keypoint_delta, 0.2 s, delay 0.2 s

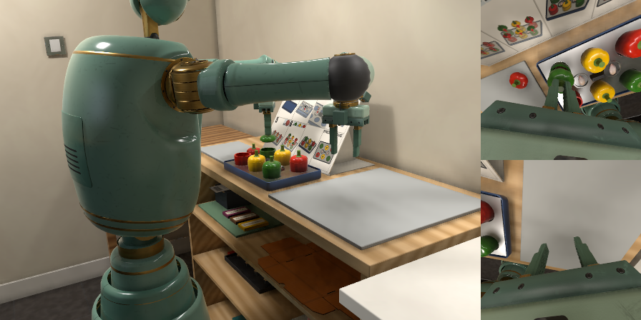R 259 312 1133, -1 100 0, 81 0 -58, 51. L 76 322 1479, 0 100 0, -13 0 -99, 11. Base. Camera 1244, -2 27 96, 100 6 0

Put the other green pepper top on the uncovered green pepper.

R500500500 L498533501501501504500501495 B500500500
